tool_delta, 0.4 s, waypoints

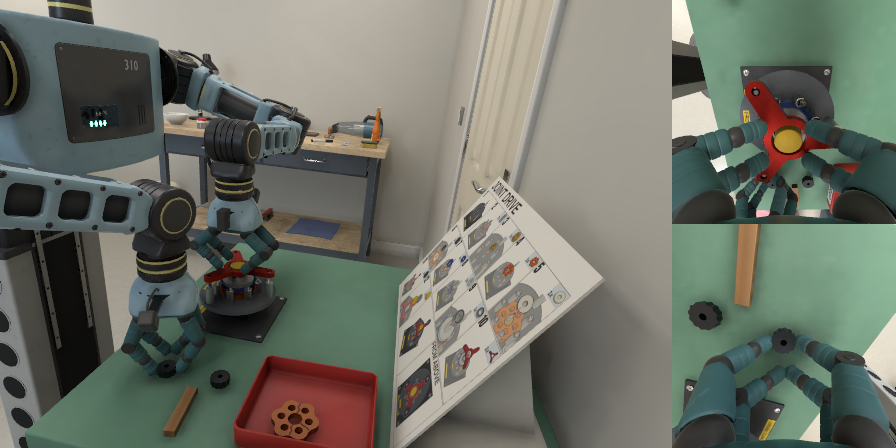R -206 385 454, 0 100 0, -98 0 -19, 20, tips 19 -18 131, 19 18 131, -19 8 128, -19 -5 127. L -146 317 599, 1 100 1, 98 -1 -20, 31, tips 19 26 110, 19 -22 109, -19 -22 109, -19 25 110. Base. Camera 403, 3 34 94, 100 -9 0

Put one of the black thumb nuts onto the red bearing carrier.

R500500499500500500486t500509497i500485495m500497499r500503498 L500500510500500500486t500496499i500507497m500507496r500493497 B500500500
